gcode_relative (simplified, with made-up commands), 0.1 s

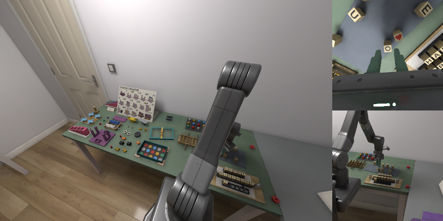R 456 -174 68, -1 0 -100, -73 -68 1, 27. Base. Camera -86 29 751, 75 27 -60, 34 -94 0

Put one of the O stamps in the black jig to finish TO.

G91 G1 X0.1 Y-0.1 Z-1.2
